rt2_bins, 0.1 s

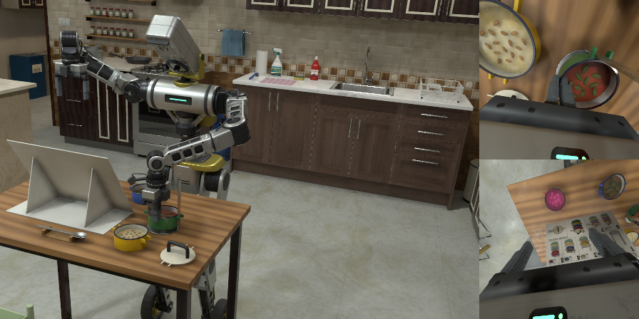R 300 -356 403, 0 0 -100, 0 100 0, 110. L 490 105 59, 0 0 -100, -100 1 0, 4. Base. Camera 1790 800 786, -90 -28 -32, -32 95 6

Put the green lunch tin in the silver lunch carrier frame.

0 128 128 128 128 128 128 0 128 128 125 128 128 128 255 128 128 128
